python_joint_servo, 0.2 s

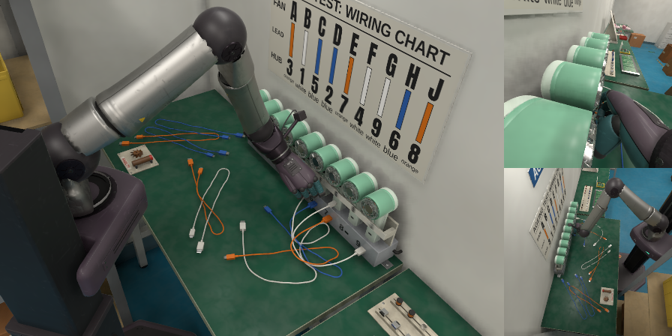R joints 52 60 18 96 82 -52 7, 409 -444 90, 34 -36 -87, -74 -67 -1, 15, tips 18 26 107, 17 67 108, 6 44 74, -10 41 66, -22 39 60. Torso joints 781. Base. Camera -459 -472 901, 73 17 -66, 24 -97 1
arm.servo_j([0.914, 1.053, 0.309, 1.674, 1.432, -0.916, 0.116])
arm.gripper.move(0.015)
arm.move_thumb(0.018, 0.026, 0.107)
arm.move_index(0.017, 0.067, 0.108)
arm.move_middle(0.006, 0.044, 0.074)
arm.move_ring(-0.010, 0.041, 0.066)
arm.move_little(-0.022, 0.039, 0.060)
torso.move(0.781)
base.move(0.000, 0.000, 0.000)

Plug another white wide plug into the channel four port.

arm.servo_j([0.947, 0.939, 0.306, 1.926, 1.264, -0.877, 0.246])
arm.gripper.move(0.016)
arm.move_thumb(0.016, 0.025, 0.106)
arm.move_index(0.017, 0.068, 0.108)
